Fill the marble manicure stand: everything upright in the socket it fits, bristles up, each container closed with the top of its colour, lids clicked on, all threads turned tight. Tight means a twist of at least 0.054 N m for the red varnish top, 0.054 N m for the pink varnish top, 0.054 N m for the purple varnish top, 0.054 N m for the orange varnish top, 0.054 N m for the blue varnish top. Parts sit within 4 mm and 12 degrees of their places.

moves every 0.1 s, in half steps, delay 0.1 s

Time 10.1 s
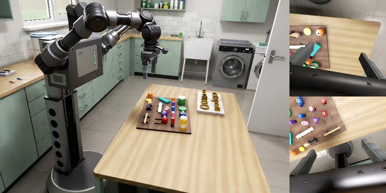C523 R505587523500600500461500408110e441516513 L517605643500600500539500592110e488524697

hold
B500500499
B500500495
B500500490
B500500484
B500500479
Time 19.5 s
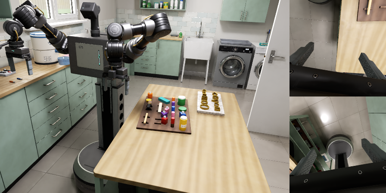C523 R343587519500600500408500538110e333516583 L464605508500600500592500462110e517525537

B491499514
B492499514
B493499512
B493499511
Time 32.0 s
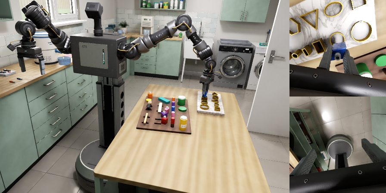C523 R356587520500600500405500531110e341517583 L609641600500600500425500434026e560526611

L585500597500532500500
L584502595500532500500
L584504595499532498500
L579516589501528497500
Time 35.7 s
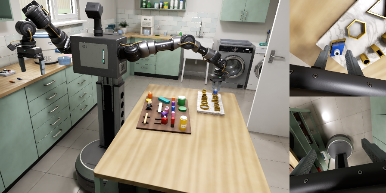C523 R356586520500600500405500531110e341517583 L639649635501600500405501467039e571556628

L422466433500468500493
L406482419500460500500
L397494413501458502500
L397498413499458503500
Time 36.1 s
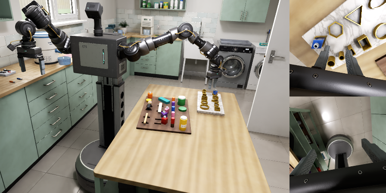C523 R356587520500600500405500531110e341517583 L626641623501600500414501449032e566539630

L396500411499456503500
L397500413498456501500
L396500411498456501500
L397500413498456501500
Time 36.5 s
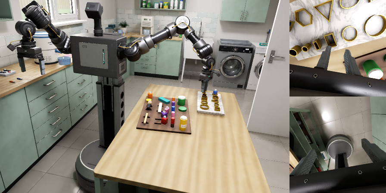C523 R356586520500600500405500531110e341517583 L606641606501600500432501427032e561531631

L396500411499456503500
L397502413499456503500
L397502413501458502500
L397500413500456500500
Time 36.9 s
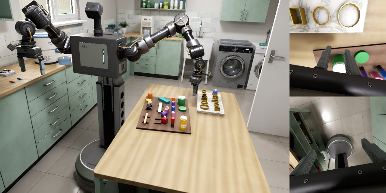C523 R356586520500600500405500531110e341517583 L586641588500600500457500410032e561529629

L397500413500456500500
L397500413498456501500e517526443
L398504414499458503500
L404508416499458503500
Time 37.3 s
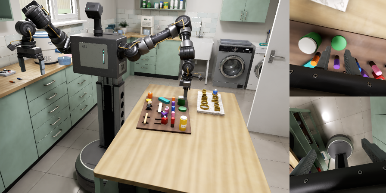C523 R356587520500600500405500531110e341517583 L565641571501600500485500401032e563532619

L415512428501464502500
L436516446500472500500
L462514468500484500500
L483508486
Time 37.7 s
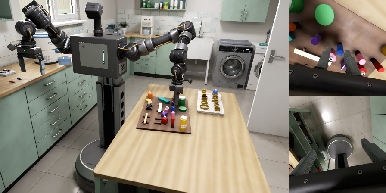C523 R356587520500600500405500531110e341517583 L549643557500600501509501400032e566539605

L496500497498498501500
hold
hold
L500506500
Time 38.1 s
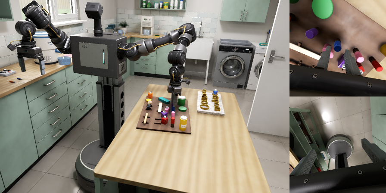C523 R356586520500600500405500531110e341517583 L547644555500600500513500401032e567541603

L500512500
L501524502500498500500
L501532502
L501536502
